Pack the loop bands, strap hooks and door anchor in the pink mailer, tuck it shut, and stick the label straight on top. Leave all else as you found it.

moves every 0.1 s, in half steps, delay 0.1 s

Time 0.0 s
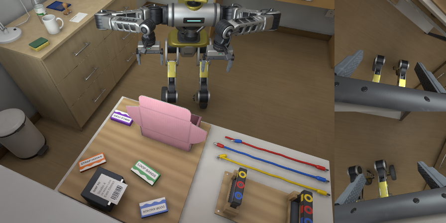C551 R479690482500600500400500502110e417646518 L559674447500600500400500502110e621630484

hold
B503500505
B512500517
B524501533
L503502497 B534502548
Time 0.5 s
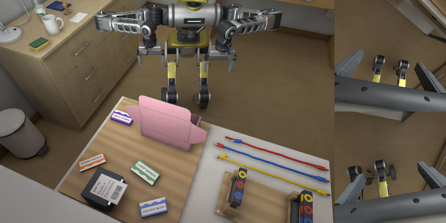C551 R481690477500600500400500498110e418646514 L563673445500600500400500499110e622630483

R503500497 B542502560
B547502568
B549503570
B548503568
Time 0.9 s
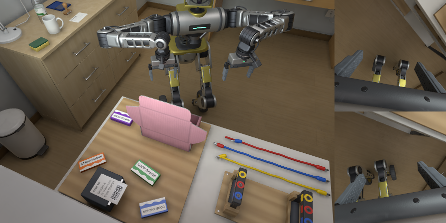C551 R499690449500600500402500480110e429646477 L585673433500600500402500480110e636630482

L501500502 B543503561
B535502550
B525501536
L498498501 B513500520
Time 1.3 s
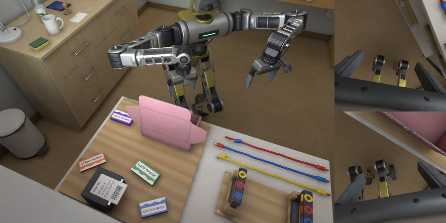C551 R520690426500600500407500464110e448646440 L608674425500600500407500464110e650630482

R496500501 B506500502
L496498501 B508500485
B518500468
R499502498 L499502496 B530499454
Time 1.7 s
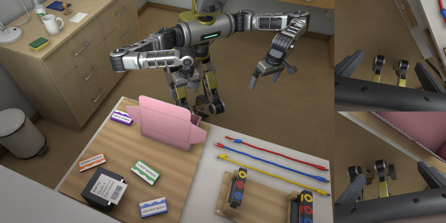C551 R521690423500600500406500465110e451646434 L609673421500600500406500465110e653630479

L499502496 B539498442
B544497434
R498500501 B546497430
B546497430
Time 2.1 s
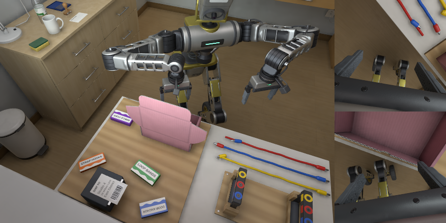C551 R508690413500600500402500482110e443646436 L595674395500600500402500482110e648630448

B543497433
B538498441
R500500500 B530499452
B521499466
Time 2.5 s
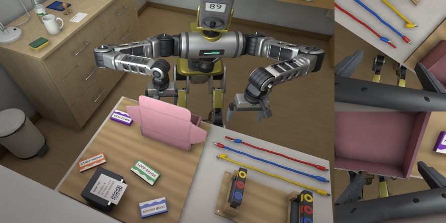C551 R494690406500600500400500501110e433647441 L575674372500600500400500501110e637630412

B511499483
R502500499
L503498501
L503500501
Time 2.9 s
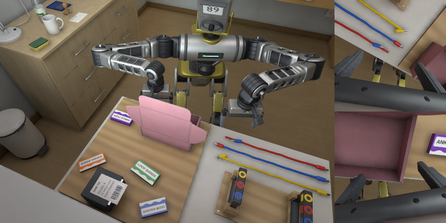C551 R490690404500600500400500505110e430647443 L569674367500600500400500505110e632630401

R500500500
hold
hold
R501478496495506497500
R501452491489514493492
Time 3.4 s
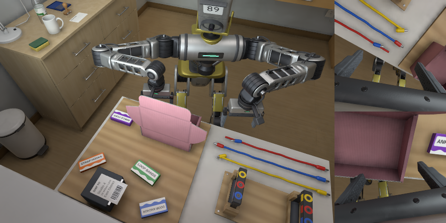C551 R490690404500600500400500505110e430646443 L570674367500600500400500505110e632630401

R501418485481524487500
R500394479477534480492
R490382476476538476500
R477380469478540471492
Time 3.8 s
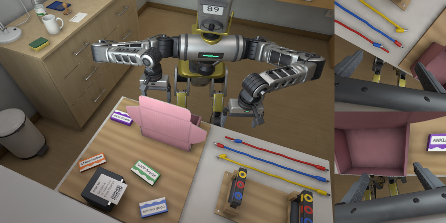C551 R490674401508599487403511521094e429643446 L570674367500600500400500505110e632630401

R462388460481544468500e493486530
R447402452486546464493
R435424443495548464500
R428446435500548462497
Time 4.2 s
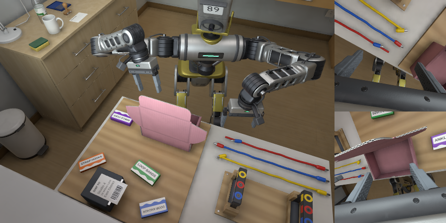C551 R483650393523592469420536547079e428641452 L570674367500600500400500505110e632630401

R432474427507548462500
R439500423512550465500
R453528421517550467500
R468550420519550469500
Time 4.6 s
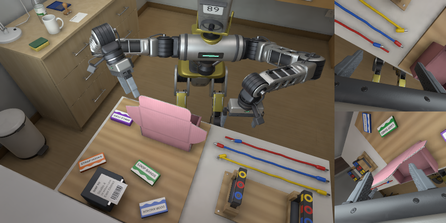C551 R468643378535585462454551573076e428641451 L570674367500600500400500505110e632630401

R484572423522548470500
R497588425524548471500e507510477
R509600432527548472500e509514470
R516608438528548476500e510520467
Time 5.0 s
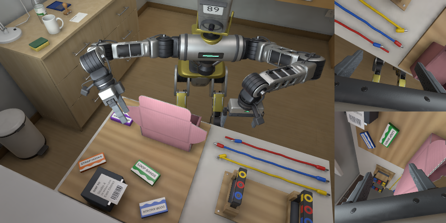C551 R464657362541583462495543590076e429644446 L570674367500600500400500505110e632630401

R520616445529546478500
R518616452529546478500
R510618461529546478500
R501614470527544481500
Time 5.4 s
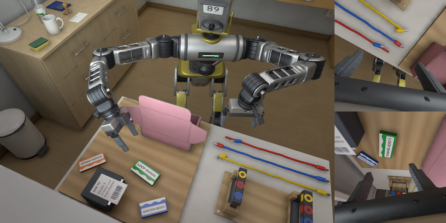C551 R467681349543583466533521592076e432649438 L570674367500600500400500505110e632630401

R496590480520536485500
R494560487513524489500
R494530496507512496500
R497510499
